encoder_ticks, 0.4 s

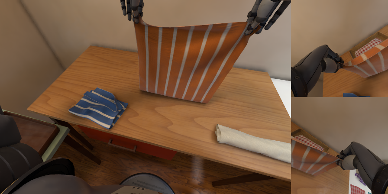R joints 95 40 -57 105 61 -101 53, 568 -173 1239, 17 0 -99, 99 1 17, 0, tips 14 43 124, 23 51 126, 3 48 125, -13 47 121, -27 49 109. L joints 125 44 -96 105 78 -80 63, 565 165 1239, 16 0 -99, -99 -1 -16, 0, tips 14 -42 125, 22 -52 126, 3 -50 126, -13 -47 122, -28 -49 109. Torso joints 703. Base. Head 15 52. Camera 123 19 1407, 60 16 -79, 26 -97 0
3129,2499,1405,3243,2741,901,2648,0,14,43,124,23,51,126,3,48,125,-13,47,121,-27,49,109,3470,2548,958,3247,2936,1142,2770,0,14,-42,125,22,-52,126,3,-50,126,-13,-47,122,-28,-49,109,703,0,0,2048,2218,2639

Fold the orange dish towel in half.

3105,2531,1398,3317,2783,877,2699,0,19,71,110,19,33,118,5,42,121,-13,47,121,-27,50,109,3461,2577,952,3322,2960,1124,2812,0,18,-71,110,19,-32,117,4,-41,121,-13,-47,122,-28,-49,109,702,0,0,2048,2218,2640
